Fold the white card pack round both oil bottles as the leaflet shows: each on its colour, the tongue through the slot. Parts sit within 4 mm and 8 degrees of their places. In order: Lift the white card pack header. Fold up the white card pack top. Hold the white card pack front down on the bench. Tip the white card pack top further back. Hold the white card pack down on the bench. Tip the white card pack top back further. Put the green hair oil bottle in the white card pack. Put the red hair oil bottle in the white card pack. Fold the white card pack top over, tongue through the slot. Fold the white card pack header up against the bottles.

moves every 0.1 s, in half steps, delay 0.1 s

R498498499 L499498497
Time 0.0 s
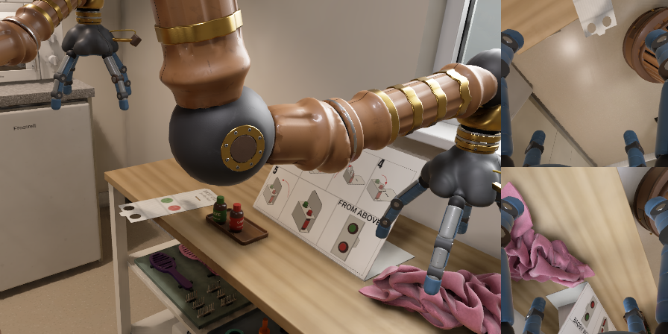C522 R584598407500600500417500555195t500390679i609500679m500609679r391500679e491538360 L400574536500600500583500445195t500610679i610500679m500390679r390500679e376537440

Li503500499r497500499
L498500499i513500495r487500495
Li523500489r477500489
Li529500483r471500483
Li523500484r477500484
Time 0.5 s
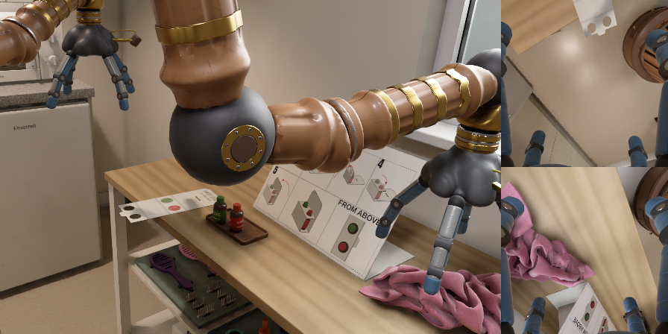C522 R584598407500600500417500555195t500390679i609500679m500609679r391500679e492538360 L400574536500600500583500445195t500610679i627500672m500390679r373500672e376537440

Li513500490r487500490
Li506500495r494500495
Li505500496r495500496
Li503500497m500501500r498500498
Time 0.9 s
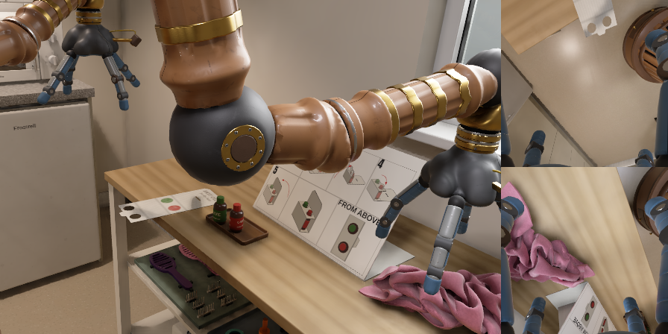C522 R584598407500600500417500555195t500390679i609500679m500609679r391500679e492538360 L400574536500600500583500445195t500610679i644500660m500390679r356500659e376537440

R497498501t500506500i494500500m500494500r506500500 L499498496502502501500t500494500m500506500r499500499
R494496504t500512500i489500500m500489500r511500500 L502498494503506499500t500488500m500512500
R492494510t500511500i489500500m500489500r511500500 L505500491505510497500t500488500m500512500
R489492513t500509500i489500500m500489500r511500500 L507500485509516499500t500491500m500511500
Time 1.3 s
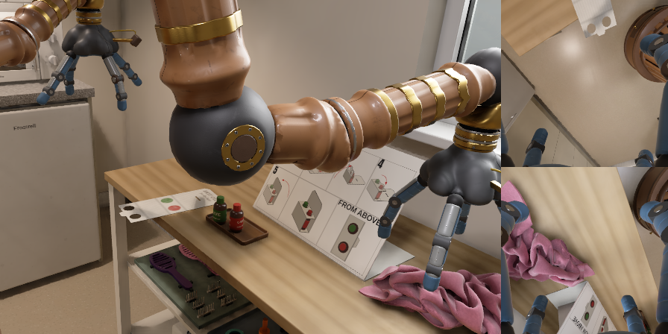C522 R583597408500600500417500555182t500399679i601500679m500601679r399500679e491538360 L401574535500600501582501442181t500601679i646500657m500399679r356500659e376538439

R487490519t500506500i489500500m500489500r511500500 L513500479513524498500t500494500m500511500
R483488526t500505500i489500500m500489500r511500500 L516500476516530497500t500496500m500511500
R481484532t500505500i489500500m500489500r511500500 L520500471516532497500t500495500m500511500
R477484537499500502500t500507500i489500500m500489500r511500500 L526500466516534497500t500493500m500511500
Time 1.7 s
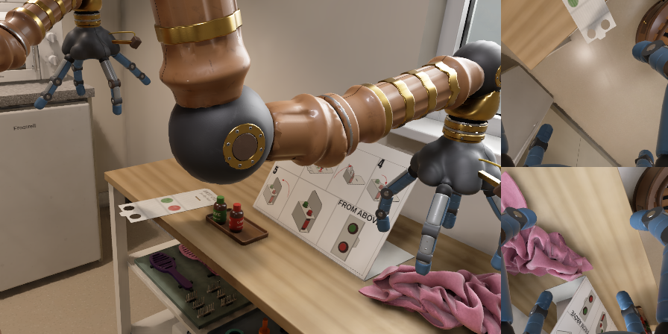C522 R580595413500600500417500555160t500408679i588500679m500588679r412500679e491538361 L404574531503599511569506428160t500592679i646500657m500413679r356500659e374539431

R474482542499500504500t500508500i489500500m500489500r511500500 L530502461516534497500t500492500m500511500
R472482546500500506500t500508500i489500500m500489500r511500500 L531502457516532495500t500492500m500512500
R470482547499500508500t500508500i489500500m500489500r511500500 L533502456516532495500t500492500m500512500
R469482544499498508500t500509500i489500500m500489500r511500500 L533502456518532497500t500492500m500512500
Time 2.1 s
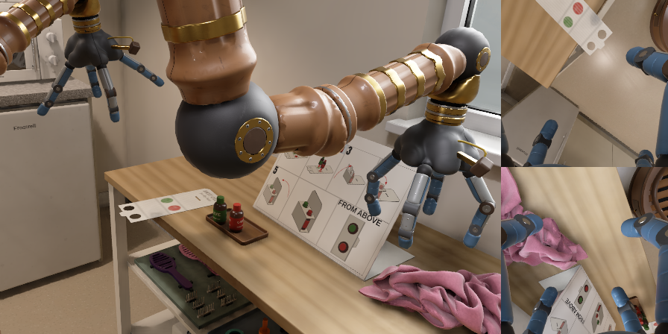C522 R575592423497600499417498556137t500417679i574500679m500574679r426500679e493537363 L412574523510597522548514414136t500583679i646500657m500427679r356500659e370540418

R468482546499498508500t500509500i488500500m500488500r512500500 L533502458518532497500t500492500m500512500
R466482546499500508500t500509500i488500500m500488500r512500500 L533502456516534495500t500492500m500512500
R466482546499500508500t500510500i488500500m500488500r512500500 L533502456516534495500t500492500m500512500
R464484545499500508500t500511500i487500500m500487500r513500500 L533502456516532495500t500489500m500512500
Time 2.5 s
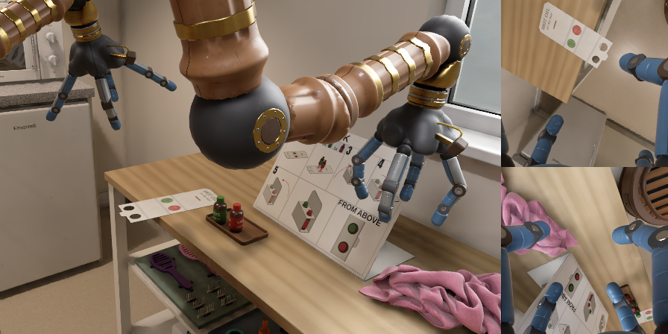C522 R568588434491600498417494555112t500429679i561500679m500561679r439500679e496536367 L420575514519593530525525407112t500572679i646500657m500441679r356500659e365539404

R464486545499500508500t500512500i487500500m500487500r513500500 L533502458516532495500t500488500m500513500
R464486545499500508500t500512500i487500500m500487500r513500500 L533504458518534495500t500488500m500513500
R463484543499498508500t500513500i487500500m500487500r513500500 L533504458518534495500t500487500m500513500
R463484543499498508500t500513499i487500499m500487499r513500499 L531502456516532497500t500487500m500513500
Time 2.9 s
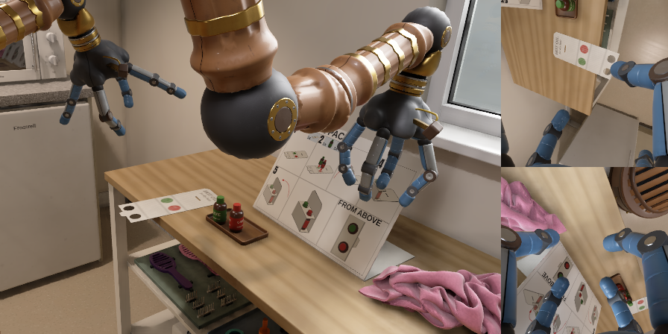C522 R560585444485599497417489555082t500444679i545500679m500545679r455500679e498534372 L428575505530589536502537407083t500558679i646500657m500456679r356500659e359537392

R465486541498500508500t500513499i487500499m500487499r513500499 L528502459514530496500t500487500m500513500
R467490538499500508500t500513500i487500500m500487500r513500500e526490511 L526502464514528496500t500487500m500508500
R469490536500500506500t500512500i493500500m500493500r507500500e536490499 L526502466514526496500t500487499m500506499
R467490536500500506500t500512500i495500500m500495500r505500500e538488500 L529502463514530496500t500487499m500504499
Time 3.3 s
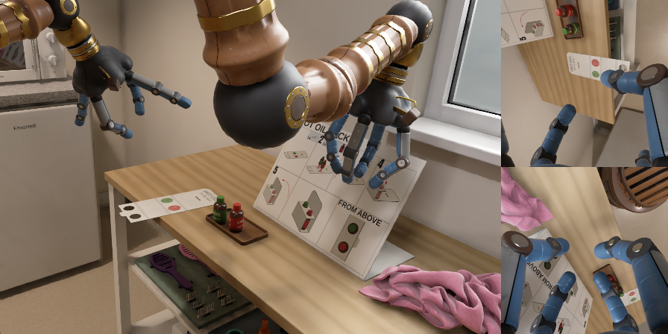C522 R552583453480598495418486555050t500460679i530500679m500530679r470500679e502533376 L435576497540584538482547414053t500541679i646500657m500469679r356500659e352534385

R462488538499500508500t500512500i497500500m500497500r503500500e533486509 L530502459516532495500t500497499i499500501m500505498
R462486540499500510500t500506497i487500495m500487495r513500495e529484516 L533500458516532495500t500490495i495500504m500519491r501500501
R459488541499500508500t500501500i498500500m500498500r502500500e527484519 L533502456516534495500t500497500i500500501m500501500r498500498
R459488543499500508500t500503499i496500498m500496498r504500498 L533502458516534495500t500498501i501500499m500496502r498500498
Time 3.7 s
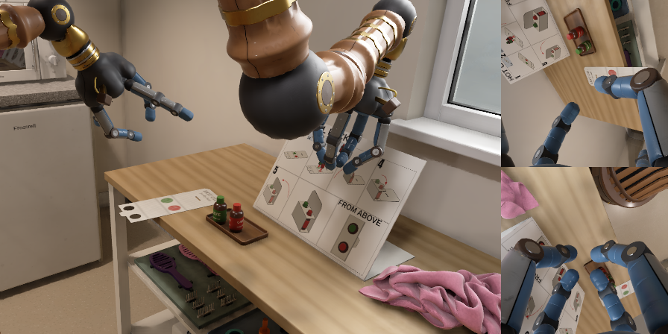C522 R544580462474596494418482555030t500473677i522500677m500522677r478500677e509530377 L443576488551578536464558427030t500530676i644500659m500480675r356500660e345531380

R459488541501500509500t500513495i486500492m500486492r514500492 L533504458516532495500t500501503
R459488541501500509500t500500501i503500501m500503501r497500501 L532502460516532495500t500499500i501500499m500501500
R462488540499500508500t500499500i500500501m500500501r500500501 L530502459516534497500t500488494i495500504m500518491r501500500
R464488539499500508500t500494504i511500506m500511506r489500506 L530502461516534497500t500498500i501500500m500499501r498500498
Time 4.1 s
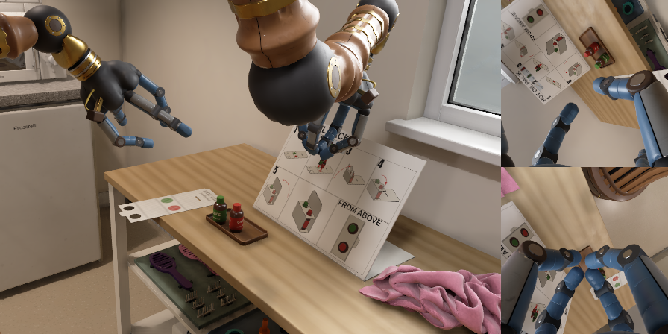C522 R535578471469595493420478555021t500477677i518500675m500518675r482500675e511527383 L451577479561572532449567446034t500529678i645500658m500475678r357500660e338529380

R465490535499500508500 L528502465516534495500t500496499i499500501m500504498r498500498
R469490532499500508500i505500502m500505502r495500502 L524502470516534495500t500505504i503500498m500489505r495500496
R472492527499500508500 L518500476516532497500t500503502r495500496
R479494520500500506500i501500500m500501500r499500500 L514500482514528496500r495500496
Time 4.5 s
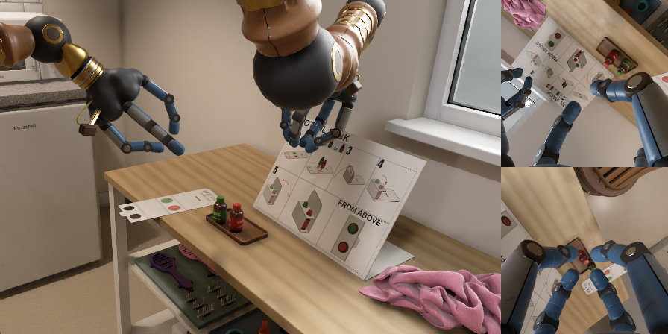C522 R528576479463593491421474555032t500474679i525500679m500525679r475500679e513524389 L458577472570567523439574470029t500526678i646500658m500477677r357500661e332528384

R485496514500500506500 L512500483511522497500
R489496509 L506500487507516498500
R491494508501500504500 L505498491503510499500
L501498496503504499500
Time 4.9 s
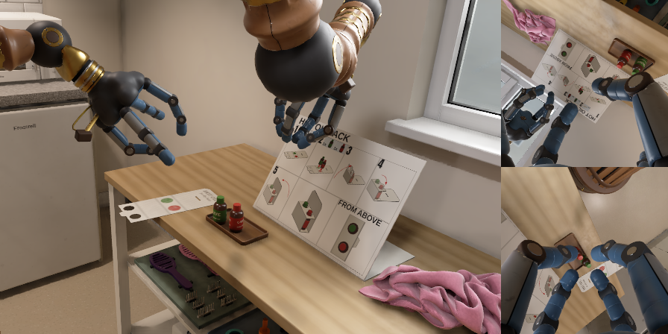C522 R524575483460591491422471555033t500474679i526500679m500526679r474500679e513522393 L460577469574565517437576485035t500528679i646500657m500473679r354500658e328528389

R498498499
L499500497
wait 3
R499498497 L499498497
hold
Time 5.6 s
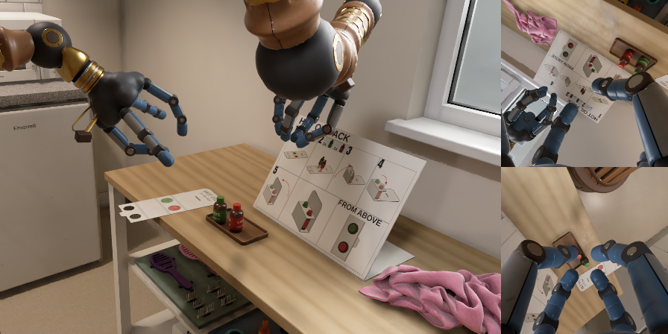C522 R524575483459591491422470555033t500474679i526500679m500526679r474500679e513522393 L461577469575564517437577486035t500528679i646500657m500473679r354500657e328528390

L497498497
R497498497
hold
R499498497
B503502504
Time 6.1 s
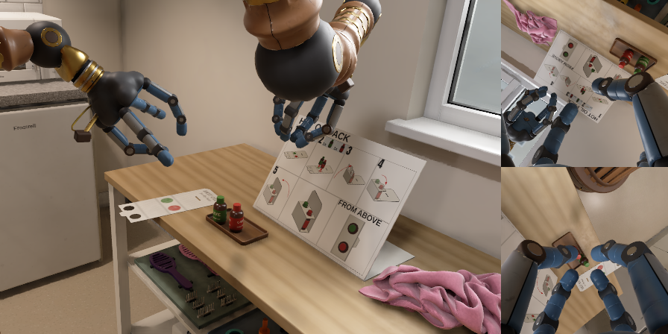C522 R524575483459591491422470555033t500474679i526500679m500526679r474500679e513522393 L460577469575564517437577486035t500528679i646500657m500473679r354500657e328528390

B510507515
B521515530
B531523543
B537529554
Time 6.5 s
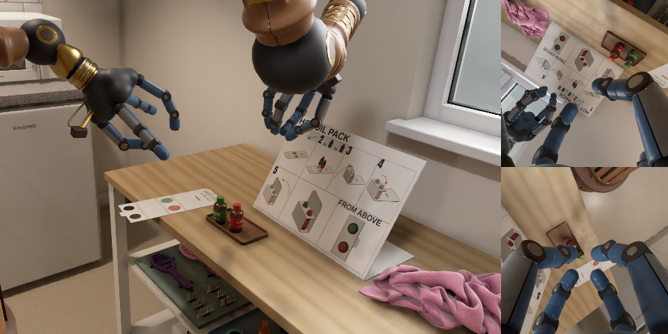C522 R516574496459590489419469550033t500474679i526500679m500526679r474500679e512522404 L454577478573564522438577483035t500528679i646500657m500473679r354500657e327528391

B541533560
B542533561
B539531557
B533526550
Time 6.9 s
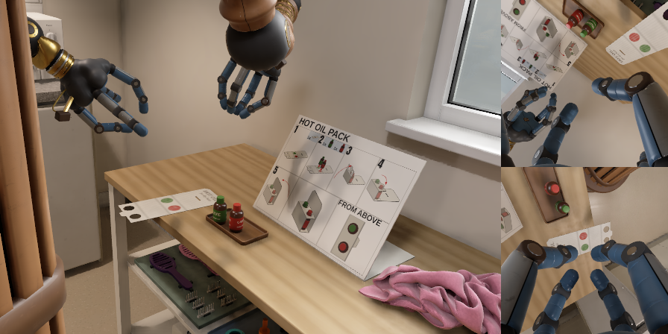C522 R488576539462590481411470535033t500474679i526500679m500526679r474500679e501522444 L429578510568564534442577471035t500528679i646500657m500473679r354500657e321528399

B525519538
L503496490500500500500 B515511524
L507498492
hold
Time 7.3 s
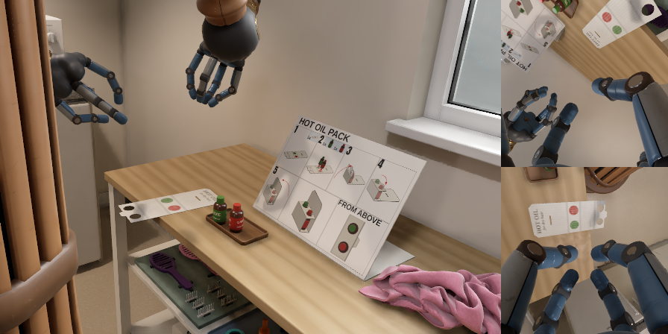C522 R469575557465591477408471526033t500474679i526500679m500526679r474500679e490523467 L414577522565564541446577466035t500528679i646500657m500473679r354500657e316528402

hold
hold
hold
hold
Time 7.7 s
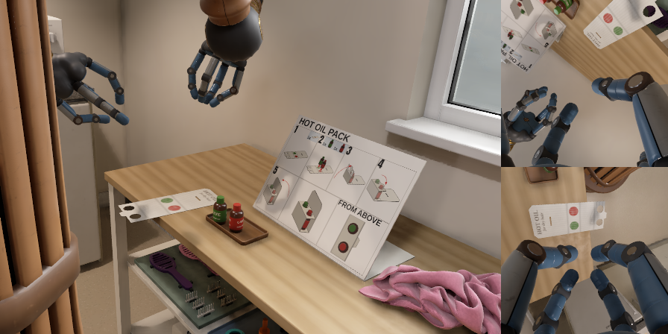C522 R470575555464591478408470526033t500474679i526500679m500526679r474500679e490522468 L415577521565564541446577466035t500528679i646500657m500473679r354500657e317528402

hold
hold
hold
hold
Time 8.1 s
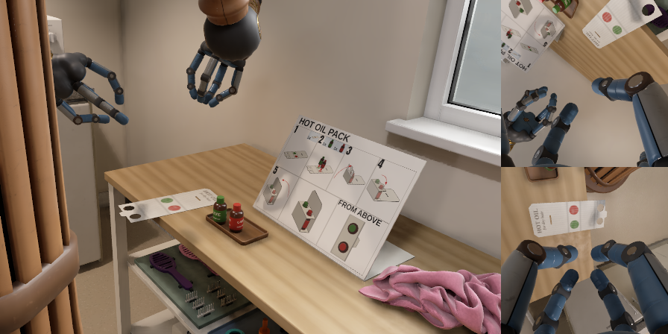C522 R470575556464591477408470526033t500474679i526500679m500526679r474500679e490522468 L415577522565564541446577466035t500528679i646500657m500473679r354500657e317528402

L501500498
R500506500e501504504 L500506500e503510505
R498516499e501514504 L498514499e503518503
R499524497e501524503 L498524499e501528503
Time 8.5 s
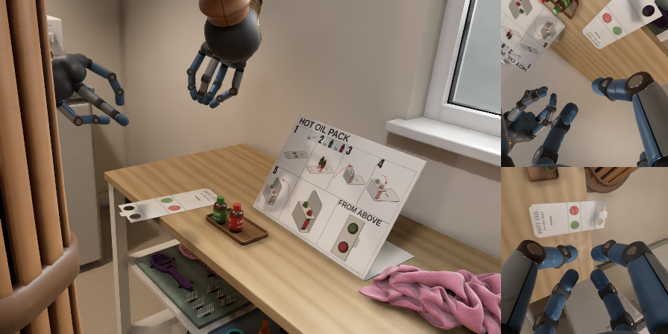C522 R470576556464591478408470526033t500474679i526500679m500526679r474500679e490523468 L415578521565564541446577466035t500528679i646500657m500473679r354500657e317529402

R501530498e501532503 L501532498e501536503
R499540497e501538504 L501540496e501542503
R499548497e499540502 L499548497e501544503
R501548498e499540502 L499550497e501544504
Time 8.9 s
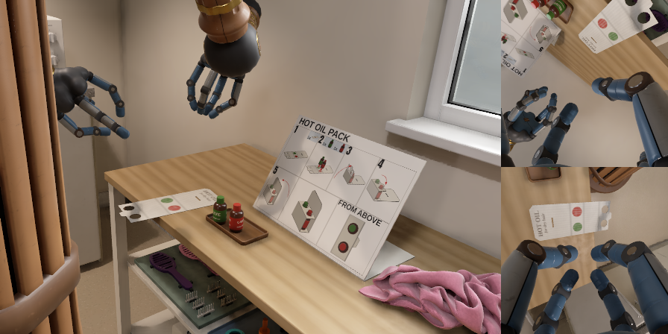C522 R470585556464591477408470526033t500474679i526500679m500526679r474500679e490530468 L415587521565564541446577466035t500528679i646500657m500473679r354500657e317536402

R501546498e501540503 L501546498e501544504
R499542497e501540503 L501542498e503544503
R499538497e501540503 L499540497e503542503
R499538497e501538504 L499540497e501542503
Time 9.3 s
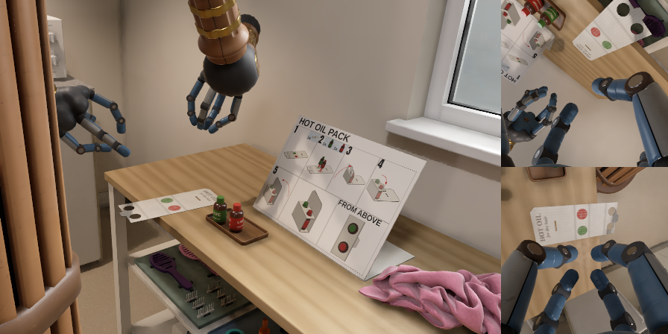C522 R470595556464591477408470526033t500474679i526500679m500526679r474500679e490539468 L415597522565564541446577466035t500528679i646500657m500473679r354500657e317545402

R501538498e501538504 L499538497e501542503
R501538498e501538504 L501538498e503542503
R499538497e501538504 L501538498e503542503
R499536497e501538504 L501536498e501542503
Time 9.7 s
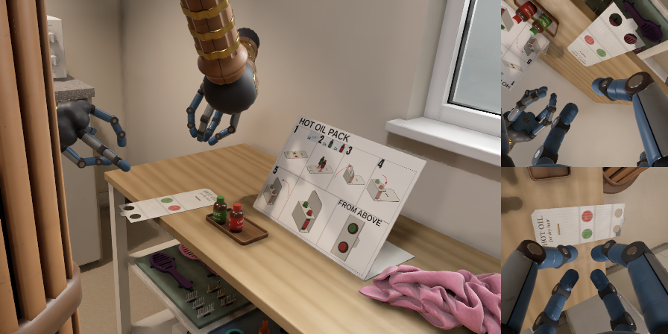C522 R470604556464591477408470526033t500474679i526500679m500526679r474500679e490548468 L415606521565564541446577466035t500528679i646500657m500473679r354500657e317554402

R501538498e501538504 L499538497e501542503
R501540498e501538504 L499540497e501542503
R499538497e501538504 L499538497e501542503
R499536497e501538504 L501538498e503542503
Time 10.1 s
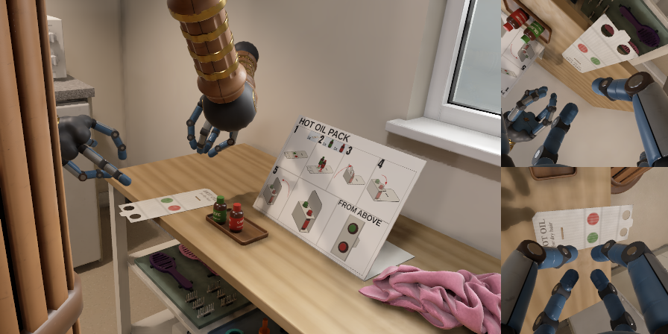C522 R470613556464591477408470526033t500474679i526500679m500526679r474500679e490557468 L415615521565564541446577466035t500528679i646500657m500473679r354500657e317563402

R501538498e501538504 L501538498e503542503
R501538498e501538504 L500538500e501542503
R498538499e501538504 L498540499e501542503
R498538499e501538503 L499540497e501542503
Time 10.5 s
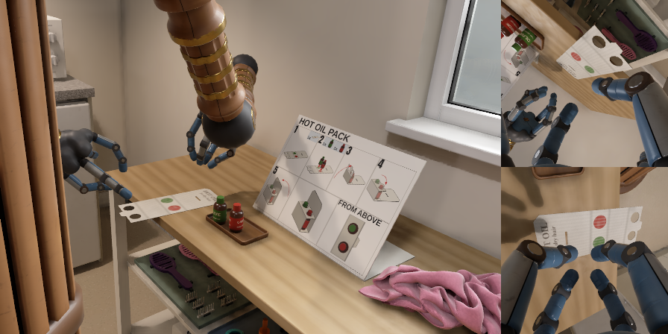C522 R470622556464591477408470526033t500474679i526500679m500526679r474500679e490566468 L415624522565564541446577466035t500528679i646500657m500473679r354500657e317572402

R501540498e501538503 L501538498e501542503
R501538498e501538503 L501538498e501542503
R499536497e501538503 L501538498e501542503
R499530497e501538503 L499532497e501542503
